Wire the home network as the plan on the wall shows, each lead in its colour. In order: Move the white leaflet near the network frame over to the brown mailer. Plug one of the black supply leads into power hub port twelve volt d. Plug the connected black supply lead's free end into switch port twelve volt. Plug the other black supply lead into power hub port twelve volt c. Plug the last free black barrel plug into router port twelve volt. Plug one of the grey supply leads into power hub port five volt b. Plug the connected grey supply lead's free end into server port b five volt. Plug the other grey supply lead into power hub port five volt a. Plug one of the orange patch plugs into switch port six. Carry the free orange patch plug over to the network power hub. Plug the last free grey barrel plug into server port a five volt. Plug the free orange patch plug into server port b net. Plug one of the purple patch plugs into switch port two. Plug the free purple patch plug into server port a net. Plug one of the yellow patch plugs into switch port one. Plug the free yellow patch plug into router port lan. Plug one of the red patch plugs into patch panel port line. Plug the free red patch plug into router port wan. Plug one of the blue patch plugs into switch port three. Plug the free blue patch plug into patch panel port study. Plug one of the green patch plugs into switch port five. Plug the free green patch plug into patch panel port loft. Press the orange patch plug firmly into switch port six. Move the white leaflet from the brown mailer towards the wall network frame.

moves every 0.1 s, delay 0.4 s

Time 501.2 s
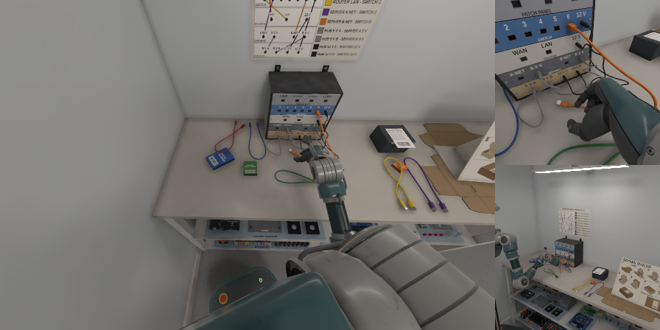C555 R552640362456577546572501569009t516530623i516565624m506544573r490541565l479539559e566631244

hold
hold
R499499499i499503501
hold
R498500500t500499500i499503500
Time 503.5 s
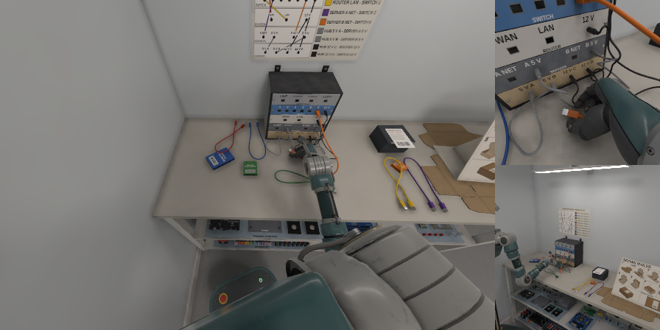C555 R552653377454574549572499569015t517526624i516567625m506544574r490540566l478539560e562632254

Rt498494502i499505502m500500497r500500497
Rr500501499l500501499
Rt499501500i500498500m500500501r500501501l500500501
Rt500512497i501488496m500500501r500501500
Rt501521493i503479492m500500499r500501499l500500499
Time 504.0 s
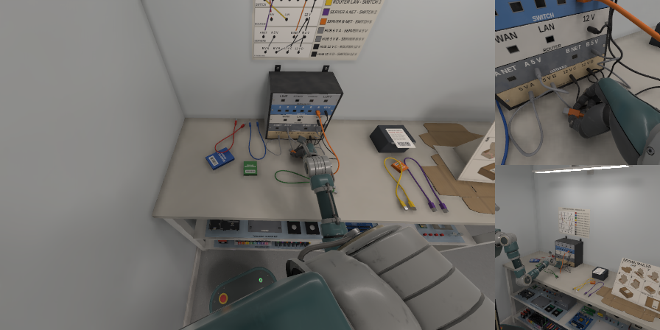C555 R552654376454575548572500569003t517535622i516561624m506544570r490540562l479539556e562632254

Rt501522492i503479491m500500497r500500497l500500498
R500497498m500500497r500500497
R500492497m500500497l500501498
R500487496t501517494i503482494m500500497r499501498l500501498
R500484495t500509497i502489497r499501498l500501498e507497499
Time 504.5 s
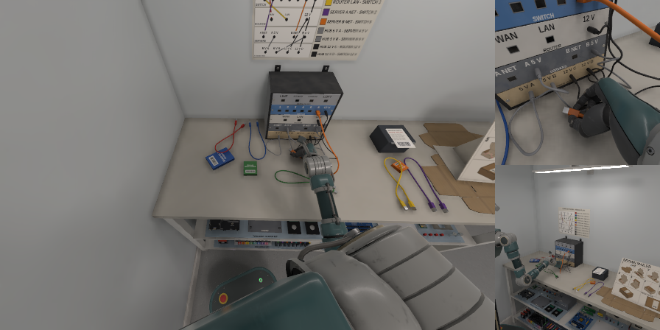C555 R552653376454575548572500569001t517536623i516560624m506544569r490541561l479540555e562632254

R499484495t500507498i502491498m500501498e507497499
R499487496t500508498i502490497r500501499l500501499
R499492497r500501499
hold
R500498499
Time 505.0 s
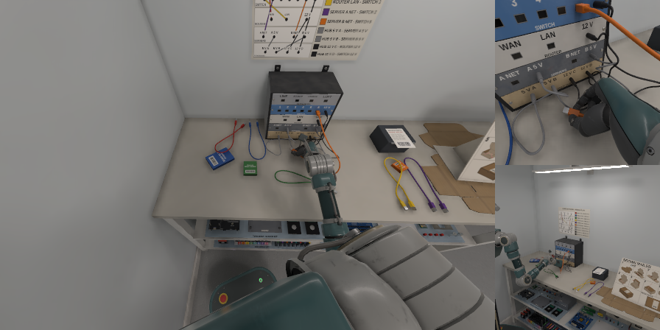C555 R552650375454575548572500569000t516536623i516560625m506544564r490542557l478541552e563632253

hold
hold
R499494496500505501500t500512496i501487495
R500486493499512503500t501513496i502486495
R501479492499518504500
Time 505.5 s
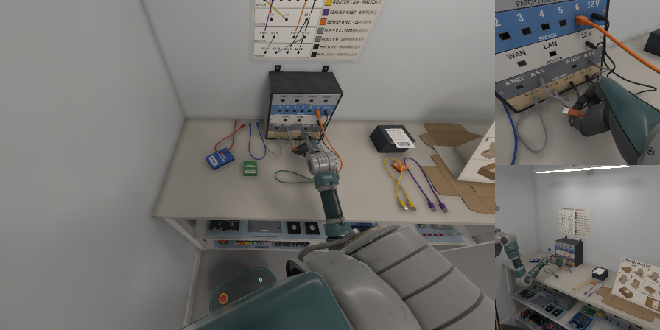C555 R552646374454575548572500569002t516535624i516560625m506545563r490543556l478542551e564631253

R503478494498519504500t501515495i503484495e477506510
R504481497497519503500t501518493i503481493e488502516
R505486500496519501500t502521491i504478490e491500520
R506488502495519500500t501518493i502481492e491498524
R505490504495518500500t501512496i503486495e495496527
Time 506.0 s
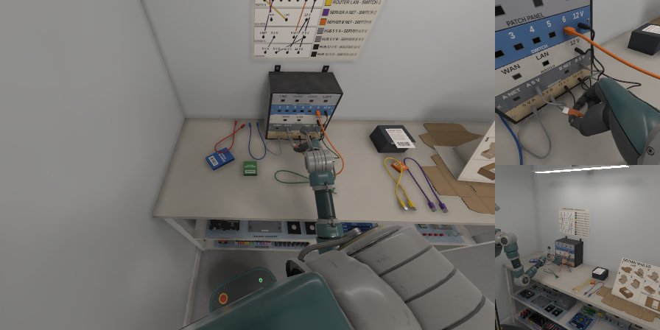C555 R553640372460574555583504555002t516536624i516559625m506545563r490543556l478542551e557634253

R507490506495518500500e496495530
R507492508495518499500e490495532
R507494510495517499500e487494533
R508496514495514500500e489492531
R510501517496509501500e489491528
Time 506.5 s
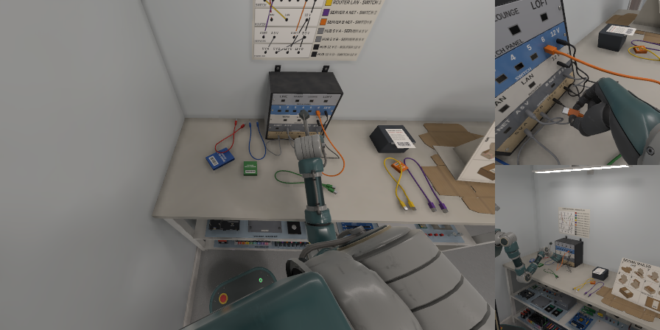C555 R557634374478577559596509525001t516536624i516559625m506545562r490543556l478542551e552634263

R510505520497504501500e491492522
R508508518498500501500t500514496i501485495
R506506515499499501500
R503504509
Rt502515495i503484494
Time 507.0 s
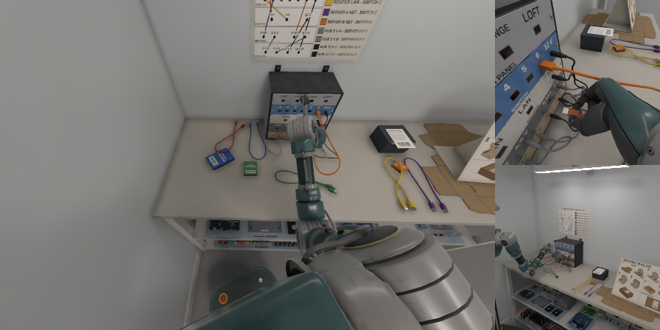C555 R562633381491582556599510501001t516536624i517559625m506545562r490543556l478542551e546630278

hold
hold
R500499499
hold
hold
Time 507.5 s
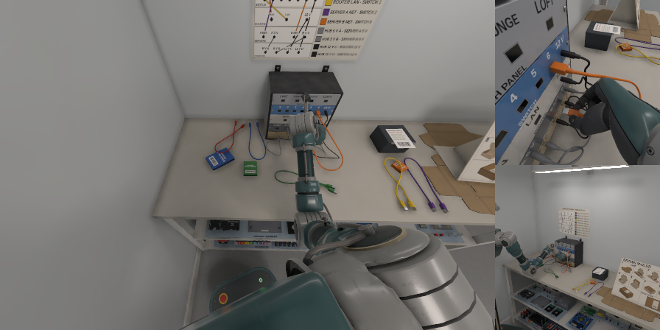C555 R564636387490583555599511501001t515536624i516559626m506545562r490543556l478542551e545628284

hold
hold
hold
hold
R500499502507502501500
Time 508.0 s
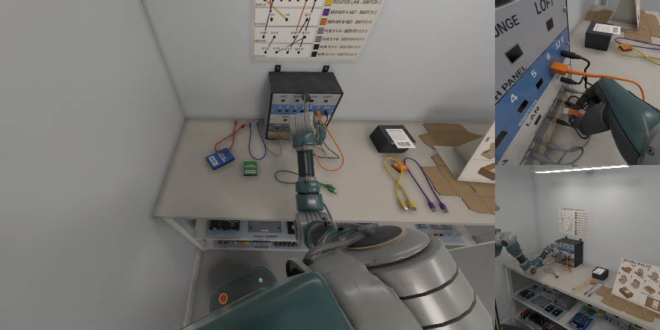C555 R565636387490583555599511501001t516536624i516559626m506545562r490543556l478542551e545628284

R501500505513503501500
R500500503510502501500
hold
hold
R500500499501500500500
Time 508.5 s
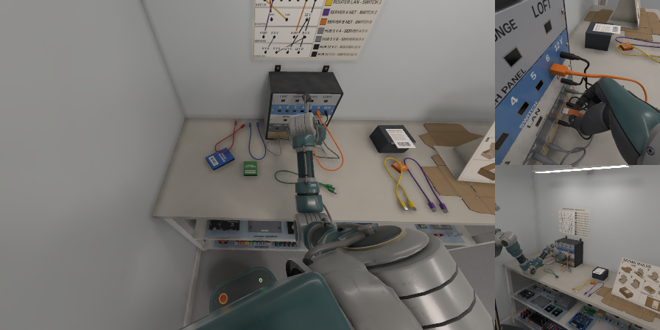C555 R565635388490579560599512500001t516536624i516559626m506545562r490543556l478542551e545628283

hold
hold
hold
hold
hold
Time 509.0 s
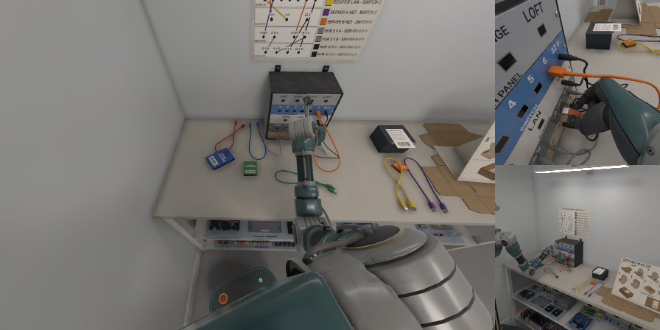C555 R565636389491575565599512500001t516536624i516559626m506545562r490543556l478542551e544630280

hold
hold
hold
hold
hold
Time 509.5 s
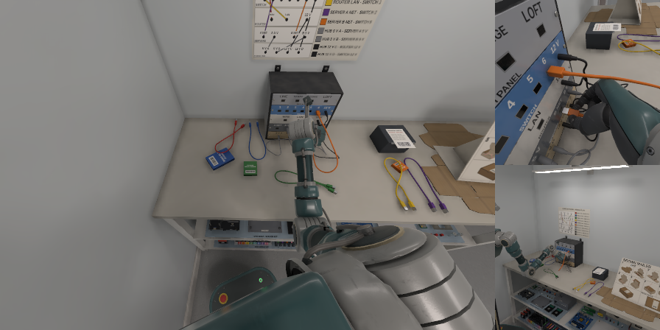C555 R565636389491575565599513500001t516536624i516559626m506545562r490543556l478542551e544630280

R499498501499501500500
R499498502498502499500
R499498503
R499499503
R499499503500502500500
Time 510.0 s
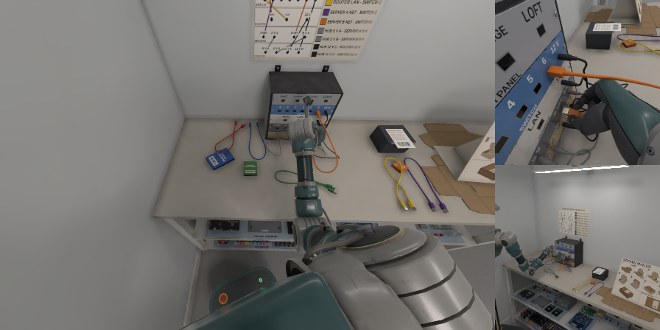C555 R565636389491575565599513500001t516536624i516559626m506545562r490543556l478542551e544630280

R499499503500503500500
Rt502518493i503481492
R499499502t504522492i504477491
Rt504525490i504475489
Rt505528488i506472487
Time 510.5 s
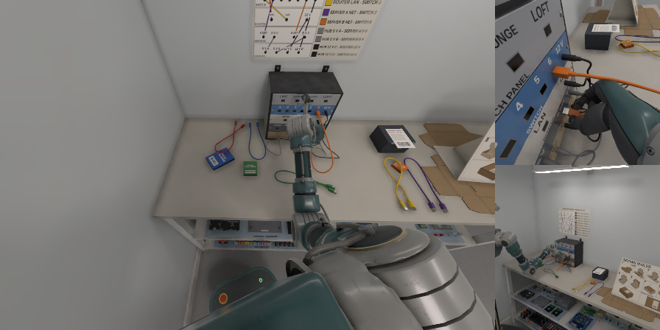C555 R565635391494577564599512496001t515536624i516559626m506545562r490543556l478542551e543629283

Rt506530486i507469484
Rt506531485i506467483
hold
hold
R499498499
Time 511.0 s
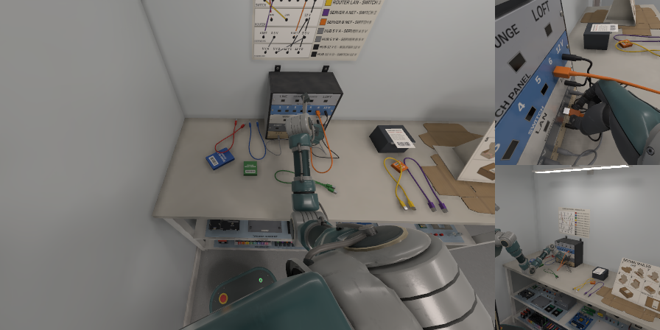C555 R565636391494577564599512495000t514537624i516559626m506545562r490543556l478542551e543628285

R499498496
R499499493
R500499492
R500499493t505524490i504474488
Rt504516494i502482493m500501499r500501499l500500499
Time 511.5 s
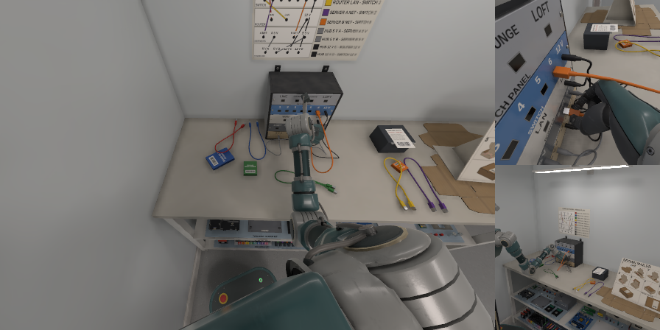C555 R565635391494577564599512495000t514537624i516559626m506545562r490543556l478542551e543628284

Rt503514495i502484494
hold
Rm500500501l501500501
hold
hold
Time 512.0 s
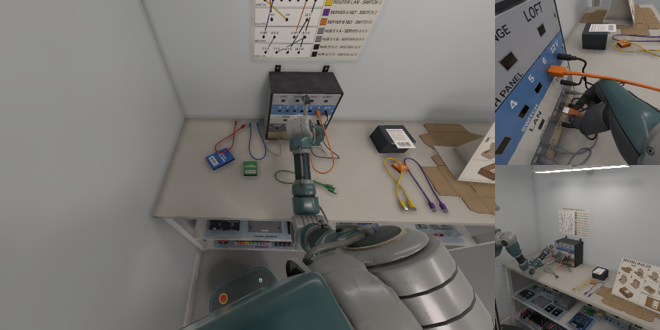C555 R565635388494577564599512495001t517537624i516559626m506545562r490543555l478542550e543629282

R500498498
hold
hold
hold
Rt500515495r500499500
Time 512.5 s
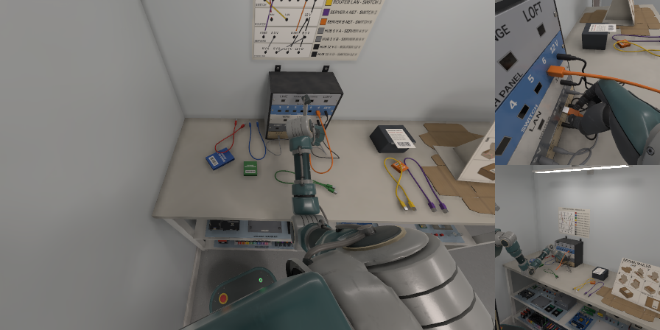C555 R565635388494577564599512495001t517536624i516559626m506545562r490544555l478542551e543629282

hold
R500499500498496499500
R501499502494490499500
R501499501494490499500
hold
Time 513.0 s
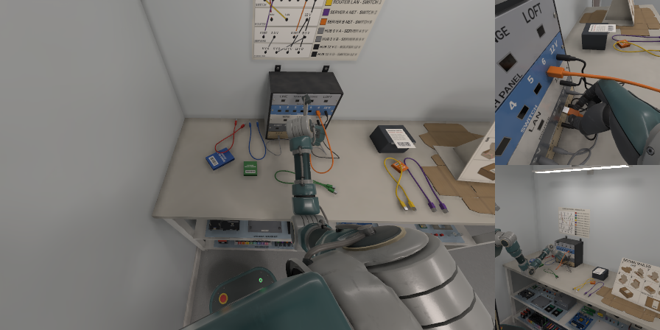C555 R565635388494577564599512495002t516536624i516559626m506545562r490543555l478542551e543629282

hold
hold
hold
hold
hold
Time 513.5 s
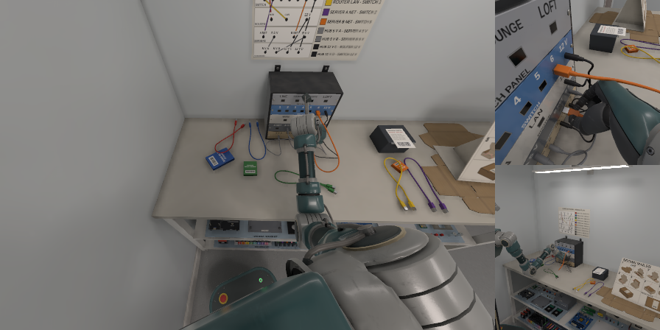C555 R565635389489581558599510505002t516536624i516559626m506545562r490543556l478542551e546629283

hold
hold
hold
hold
R500499500
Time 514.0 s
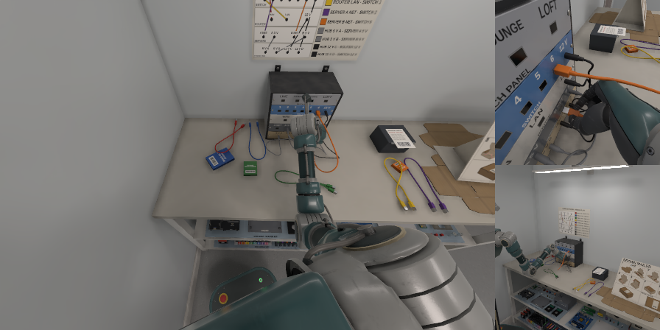C555 R565635389489581558599510505002t516536624i516559626m506545562r490543556l478542551e546629283

R500499501499502500500
R500500503497503499500
R499500503
R499500503499501500500
R499499503500502500500
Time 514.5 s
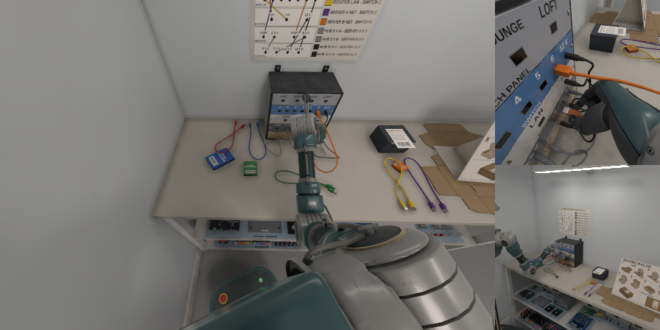C555 R565635389489581558599510505002t516536624i516559626m506545562r490543556l478542551e546628283

R499499504500503500500
hold
Rt501517494i503482493
R499499501t502520492i504479491
Rt502523490i504476489
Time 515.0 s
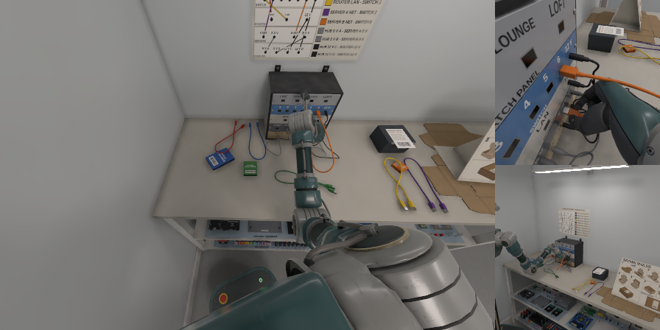C555 R565636391492582556600510500002t515536624i516559626m506545562r490543556l478542551e544627286

Rt503526489i505473488
Rt504528487i503470485
Rt505529486i504468484
Rt506531485i506467483
hold
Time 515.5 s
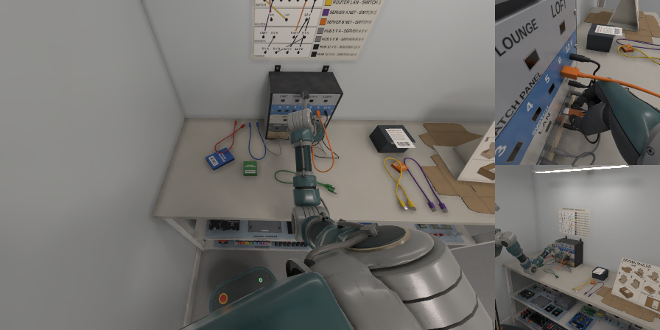C555 R565636392493582556599510499000t514537624i519559626m506546562r490543556l478542551e544627288

hold
R498499501499504502500
R497499502498507503500
R496499503499506502500
R497500504
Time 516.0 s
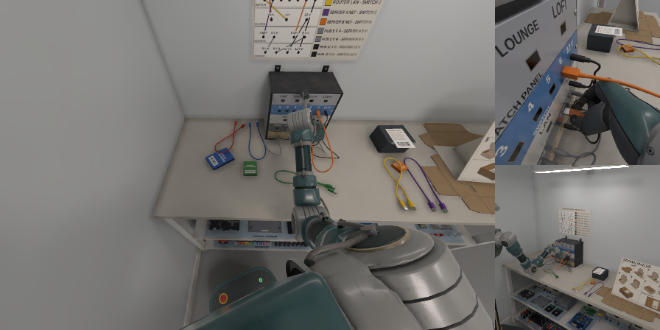C555 R565636392493582556600510499000t513538624i516559626m506546562r490543556l478542551e544627288

R498500504500501501500
hold
hold
R497500503
hold
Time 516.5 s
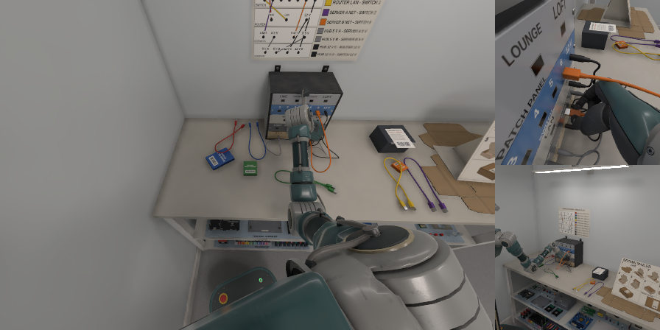C555 R565636393495583556599512491000t512538623i516559626m506546562r490543556l478542551e541625291

hold
hold
R496500500499504502500
R495500498498507504500e495496508
R495499499498506504500e496495508
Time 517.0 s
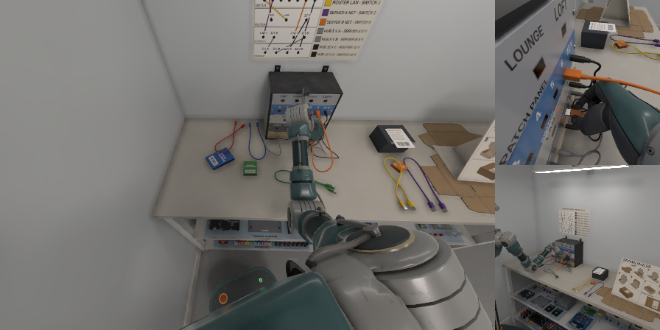C555 R565636393495583555599513490000t511538623i516560626m506546562r490543556l478542551e541625292

R496498500499503502500e498496506
R497498501
R497499502
R497500503500501500500
R496500504500502500500
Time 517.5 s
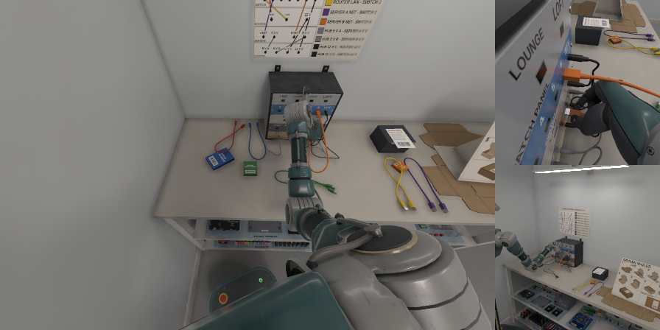C555 R565636392496584554597516482000t512538623i516560626m506546562r490543556l478542551e539624293

hold
R497499503
R497500503500500501500
hold
hold
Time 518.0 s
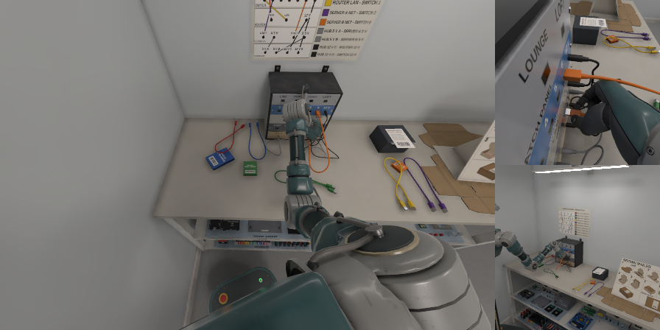C555 R564635393498585553596516478000t511538623i516560626m506546562r490543556l478542551e538623295

hold
R499500500501494501500
R500500497501489501500t510539478i509459475
Rt510541475i510457472
R498499500500497501500
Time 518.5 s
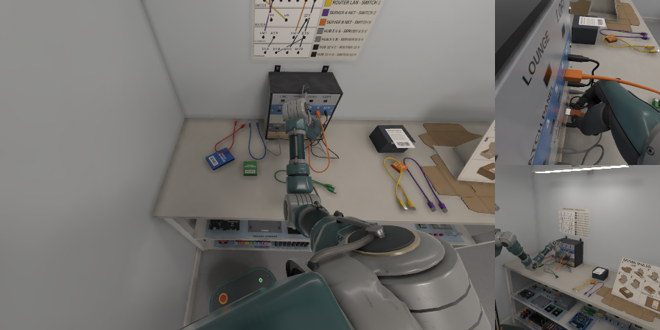C555 R564635393498585553596516478000t511538623i516560626m506546562r490543556l478542551e538622296

R498499501i510456472
R499499502500500501500
R498500503500502501500
R497499504500504501500
R497499504
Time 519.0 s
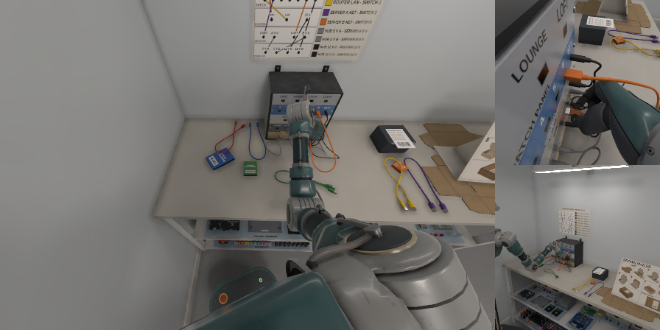C555 R565635392493585553598517486000t512539623i516561626m506546563r490543556l478542551e540624293

hold
hold
R498500503500499500500
hold
hold
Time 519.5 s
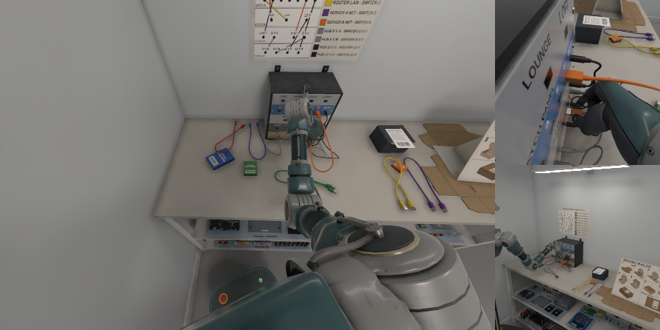C555 R565635393495585552597517482000t510540622i515561626m506546563r490543556l478542551e539622296

R498500499501498500500
R498500496500497499500
R498500497500498499500
R498499499500500500500
R498499500
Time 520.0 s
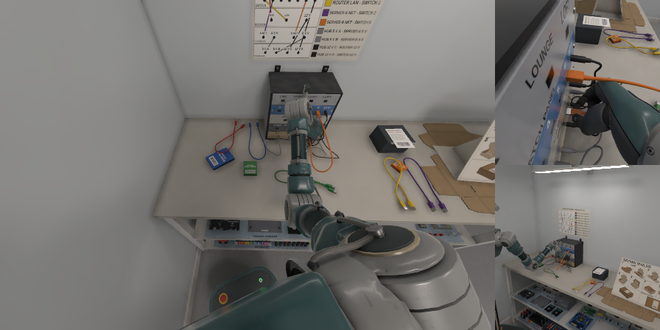C555 R564635394495585552597517482000t510541622i515562626m506546563r490543556l478542551e539622296

R498500501
R498500503500503500500
R497500505499505500500
hold
R497500503500501501500
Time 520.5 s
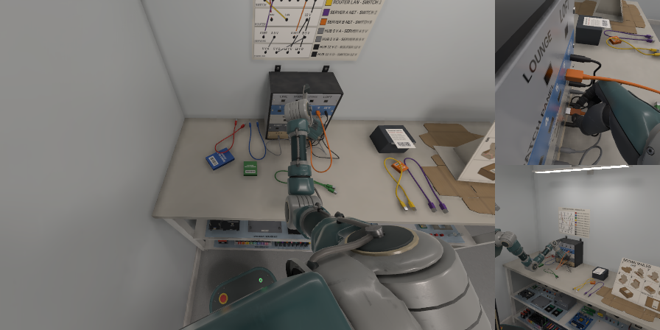C555 R564635393496585552597516482000t511540622i516561626m506546563r490543556l478542551e539623295

hold
hold
hold
hold
R498501499501497500500
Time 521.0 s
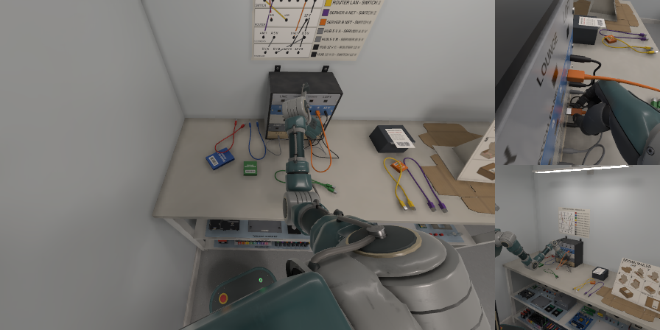C555 R564635394498586551596516477000t510542622i515562626m506546563r490543556l478542551e538621298

R498501495502495500500
R498500496
R498499498501499500500
R498499500
R498500501
R497500503499503501500
R496500505499506501500
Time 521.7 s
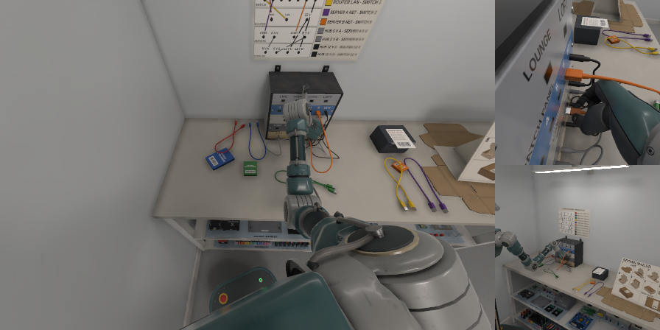C555 R564635392497585552597516480000t511541622i516562626m506546563r490543556l478542551e538623295

Rt512537477i510453470
R497500503500501500500
hold
hold
hold
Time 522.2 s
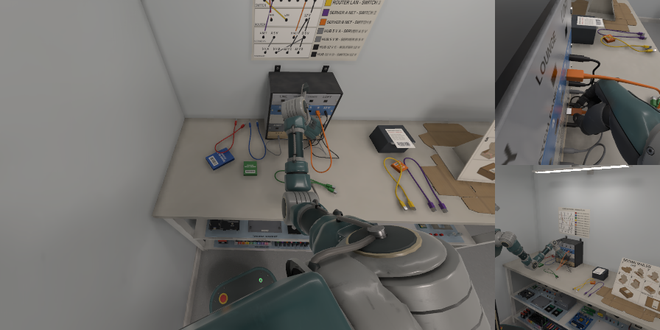C555 R564635394500586552595515474000t509543622i515563626m506546563r490543556l478542551e537621297

R498500502
R498501501t513534479i510454472
R497502501
R497502501t513533481i510455474
R498502501i509456475
R499503502
R499502502
R499501502
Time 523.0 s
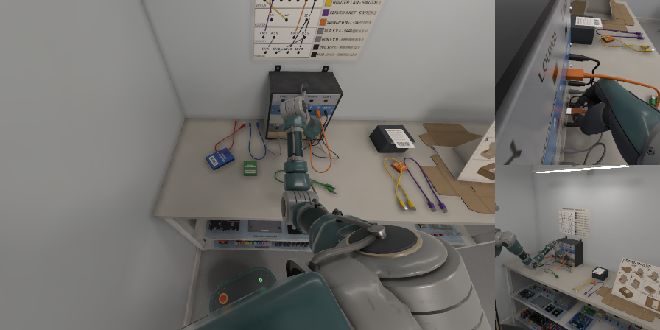C555 R564636394501586551595515473000t510542622i516563626m506546563r490543556l478542551e537621298

R499500502
hold
hold
R498500502
hold
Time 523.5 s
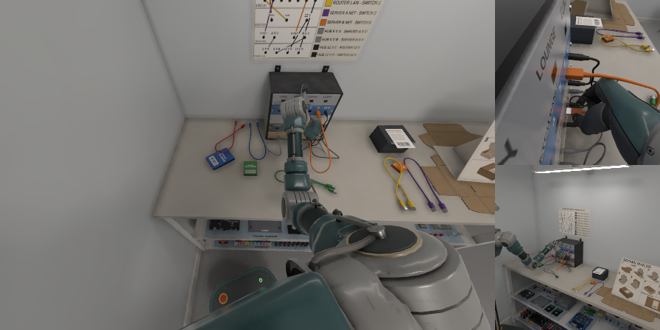C555 R564636394501586551595515474000t510542622i516563626m506546563r490543556l478542551e537621298

Rt513533481
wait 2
R498499502
R498498502
R498498502
R498498502
R498498502
R498497502
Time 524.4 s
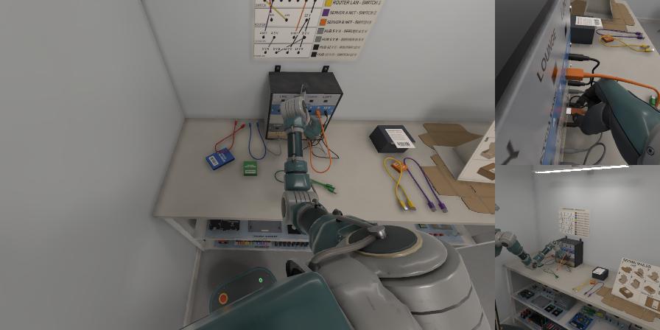C555 R564635394501586551595515474000t510542622i516563626m506546563r490543556l478542551e537621298

R498497502
hold
R498497502
hold
R498497502
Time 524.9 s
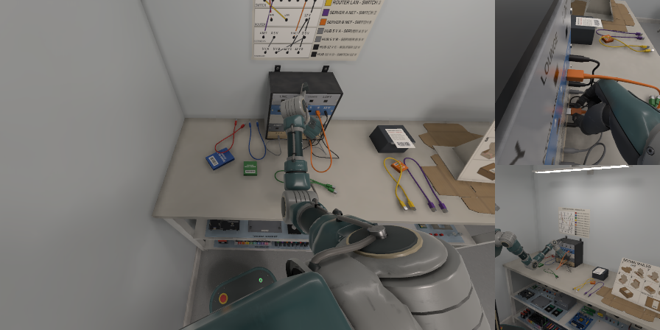C555 R564635394501586551595515473000t511542622i516563626m506546563r490543556l478542551e536621298

hold
hold
Rt514532482
R497498502
R496497502
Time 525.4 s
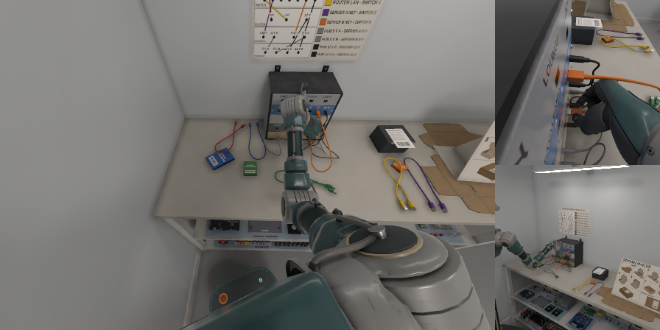C555 R564635394501586551595515473000t511542622i516563626m506546563r490543556l478542551e536621298

R496497503
R496498503
hold
R496499503
R497499504
R497498504
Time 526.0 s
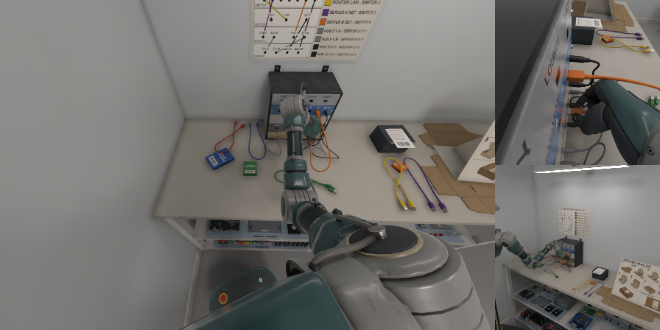C555 R564635394501586551595515473000t511542622i516563626m506546563r490543556l478542551e536621298

R497497504
hold
hold
hold
R496498503
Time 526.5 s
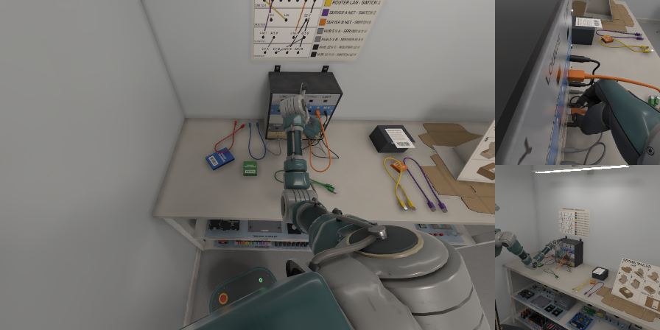C555 R564635394501586551595515473000t511542622i516563626m506546563r490543556l478542551e536620299

R495498504t514535479i511454472
R495497504t514536478i511453471
R495497504
R495496504
hold
R496497504t514533479i512450469
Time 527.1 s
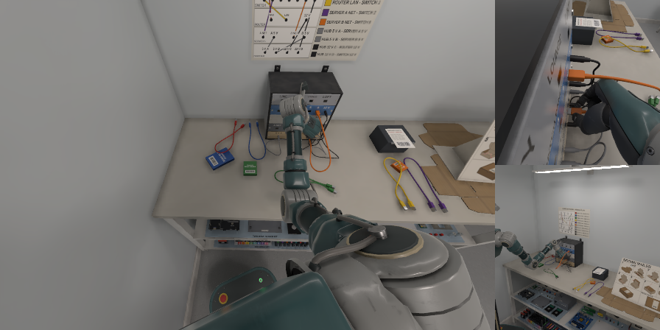C555 R563635394501586551595515473000t511543622i515564626m506546563r490543556l478542551e536620299

R496499504
R497500504
hold
hold
R497498504
hold
